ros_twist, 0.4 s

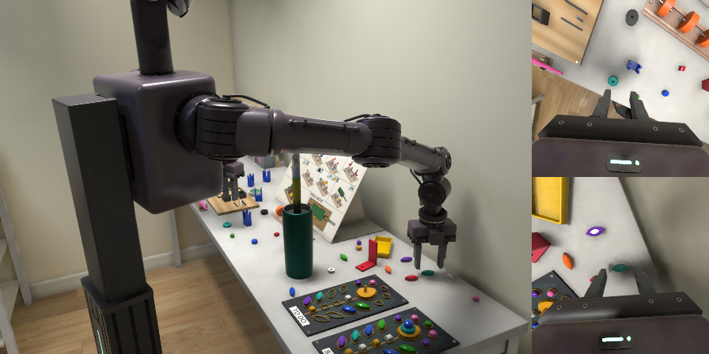R 602 -337 835, 0 0 -100, 79 -61 0, 49. L 378 276 918, 0 0 -100, 15 -99 0, 34. Base. Camera -333 -903 1460, 56 76 -33, 79 -60 -5

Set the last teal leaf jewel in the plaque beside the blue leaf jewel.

right_twist: {linear: {x: 0.001, y: -0.002, z: -0.038}, angular: {x: 0.00, y: 0.00, z: 0.00}}
right_gripper: {position: 0.009}
left_twist: {linear: {x: 0.001, y: 0.000, z: 0.000}, angular: {x: 0.00, y: 0.00, z: 0.00}}
left_gripper: {position: 0.034}
cmd_vel: {linear: {x: 0.000, y: 0.000}, angular: {z: 0.000}}
